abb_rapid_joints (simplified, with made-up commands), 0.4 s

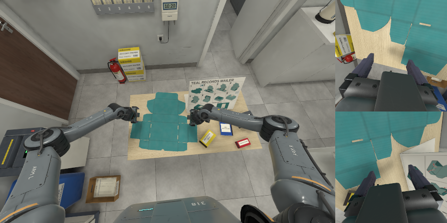R joints 54 40 -96 89 -44 -40 44, 470 -218 901, 31 -5 -95, 94 -14 31, 94. L joints 59 35 -99 77 -40 -26 23, 533 214 901, 30 -5 -95, -94 14 -31, 94. Torso joints 638. Base. Camera 215 -5 1745, 36 -3 -93, -9 -100 0
T_ROB_R: MoveAbsJ [54.1,39.7,-96.4,89.0,-44.0,-40.0,44.0], v10, fine, tool0;
T_ROB_R: g_MoveTo 94.0;
T_ROB_L: MoveAbsJ [58.8,35.5,-98.7,76.8,-40.1,-26.1,23.2], v10, fine, tool0;
T_ROB_L: g_MoveTo 94.0;
Set_torso [638.3];
Set_base [0.0,0.0,0.0];

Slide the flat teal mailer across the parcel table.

T_ROB_R: MoveAbsJ [51.5,38.2,-98.3,84.4,-37.8,-39.0,40.0], v100, fine, tool0;
T_ROB_R: g_MoveTo 54.0;
T_ROB_L: MoveAbsJ [55.9,32.4,-99.8,71.1,-35.8,-24.8,20.2], v100, fine, tool0;
T_ROB_L: g_MoveTo 54.0;
Set_base [0.1,-0.3,0.0];
